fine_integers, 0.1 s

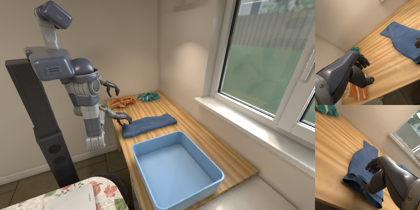R 365 -6 861, 25 -8 -96, 92 -29 27, 47, tips 15 16 124, 21 78 125, 4 77 126, -12 78 122, -27 80 109. L 407 232 1023, 7 -4 -100, -95 29 -8, 40, tips 15 -20 125, 21 -75 125, 4 -75 125, -13 -75 122, -27 -77 109. Base. Camera -101 -907 1542, 60 66 -46, 74 -67 0
36502,-601,86148,23512,17235,2335,4669,1504,1584,12408,2104,7772,12520,376,7733,12554,-1229,7795,12178,-2740,7982,10881,40708,23206,102298,-18491,24933,-1090,4018,1512,-1965,12466,2089,-7462,12518,421,-7503,12527,-1293,-7499,12189,-2717,-7681,10912,0,0,0

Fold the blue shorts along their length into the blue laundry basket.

36336,-1060,87394,23727,17536,2136,4646,1486,1614,12407,2077,7791,12475,361,7748,12470,-1265,7725,12207,-2731,7989,10877,40521,21150,100660,-18335,25170,-1118,4524,1518,-1669,12460,2085,-7698,12509,425,-7740,12520,-1289,-7731,12178,-2702,-7873,10898,2,2,-2
